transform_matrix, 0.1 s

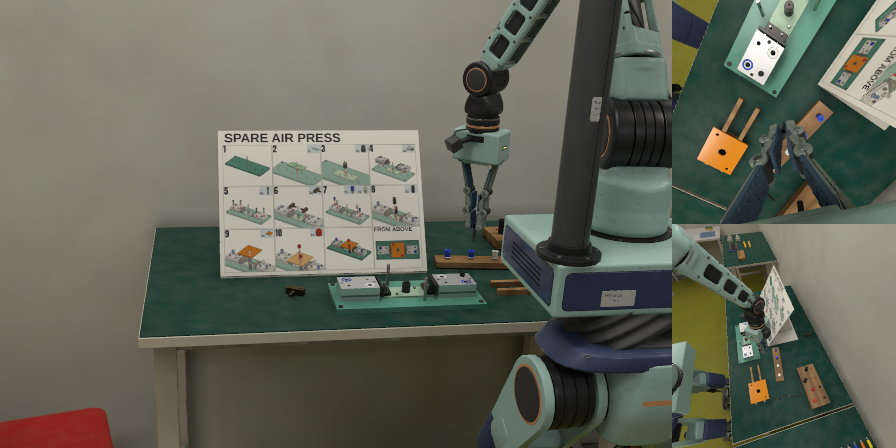R 401 107 126, 1 -2 -100, 68 74 -1, 8. Base. Camera -1107 630 649, 93 -15 -33, -15 -99 3
matrix: -0.737 0.676 0.008 0.401 0.676 0.737 -0.019 0.107 -0.019 -0.009 -1.000 0.126; gripper: 0.008
base: 0.000 0.000 0.000

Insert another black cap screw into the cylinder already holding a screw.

matrix: -0.922 0.387 0.006 0.377 0.387 0.922 -0.019 0.127 -0.012 -0.015 -1.000 0.126; gripper: 0.000
